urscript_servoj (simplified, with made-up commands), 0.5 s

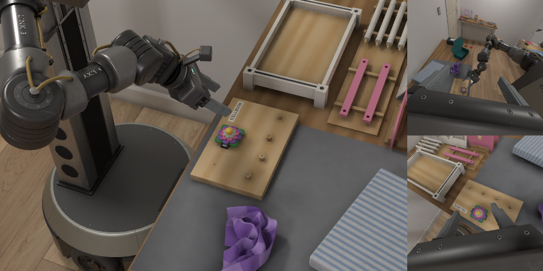R joints 72 59 -95 135 -39 -38 -77, 460 -206 957, 51 42 -75, 64 -77 0, 70. L joints 100 27 -47 105 -66 26 -81, 453 -2 1402, -4 -89 -45, -100 6 -2, 110. Torso joints 790. Camera 888 -1158 1994, -30 60 -74, 92 39 -5
right: servoj([1.2638, 1.0280, -1.6513, 2.3550, -0.6736, -0.6706, -1.3466])
right: rq_move(93)
left: servoj([1.7496, 0.4799, -0.8242, 1.8314, -1.1484, 0.4534, -1.4137])
left: rq_move(0)
set_torso([0.790])

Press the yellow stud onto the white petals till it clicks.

halt
